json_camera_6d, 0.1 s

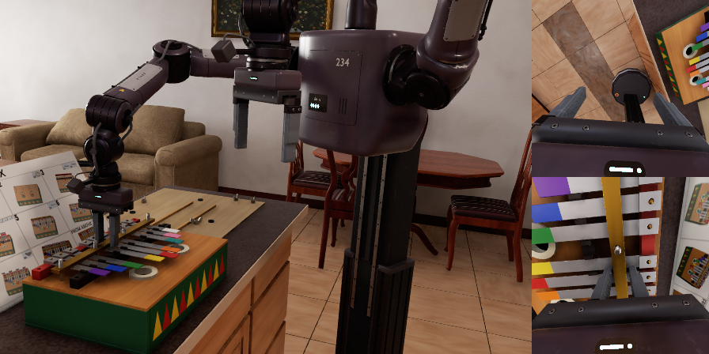R -356 140 1092, -5 97 24, -95 -12 30, 28. L -4 -47 770, -5 97 24, -63 -21 75, 110. Base. Camera 548, 5 -97 -24
{"right": {"position": [-0.356, 0.140, 1.092], "rotation": [-0.319, 0.208, -0.925, -0.947, -0.120, 0.299], "gripper": 0.028}, "left": {"position": [-0.004, -0.047, 0.770], "rotation": [-0.777, 0.113, -0.620, -0.628, -0.214, 0.748], "gripper": 0.110}, "base": [0.000, 0.000, 0.000]}

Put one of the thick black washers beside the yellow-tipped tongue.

{"right": {"position": [-0.354, 0.120, 1.092], "rotation": [-0.319, 0.209, -0.925, -0.947, -0.120, 0.299], "gripper": 0.028}, "left": {"position": [-0.004, -0.047, 0.769], "rotation": [-0.777, 0.114, -0.620, -0.628, -0.214, 0.748], "gripper": 0.110}, "base": [0.000, 0.000, 0.000]}
